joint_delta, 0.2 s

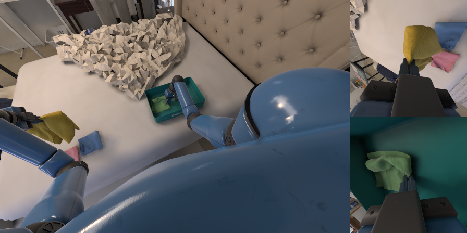R joints 10 27 67 22 -93 -5, 606 -221 38, 8 37 -93, -5 -93 -38, 3. L joints 28 35 105 11 -111 -113, 609 445 310, 49 5 -87, -87 5 -49, 8. Torso joints 585. Base. Camera 88 -29 809, 42 -22 -88, -45 -89 0

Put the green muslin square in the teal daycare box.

R502498501499500500513 L500500501500501501496 B500500500
